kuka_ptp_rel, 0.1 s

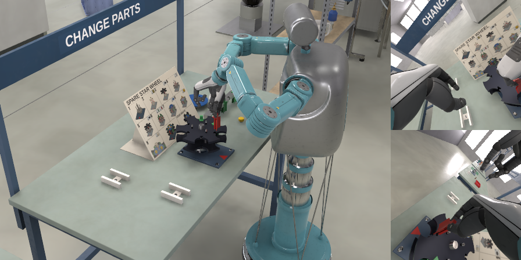R joints 91 3 -84 95 75 -61 20, 379 157 226, 0 0 -100, 25 97 0, 0, tips 16 37 124, 16 59 125, 6 45 62. L joints 118 77 -86 132 82 -86 55, 401 301 346, 0 0 -100, -100 0 0, 14, tips 15 -27 124, 15 -67 125, 7 -44 74. Torso joints 371. Base. Camera -26 2002 1348, 22 -81 -54, -96 -27 1

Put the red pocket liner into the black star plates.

R: PTP_REL {A1 -0.32, A2 0.10, A3 -0.19, A4 0.10, A5 -0.33, A6 0.19, A7 0.02}
R: GRIP(0.1)
L: PTP_REL {A1 0.01, A2 -0.07, A3 0.00, A4 0.00, A5 -0.01, A6 -0.03, A7 0.06}
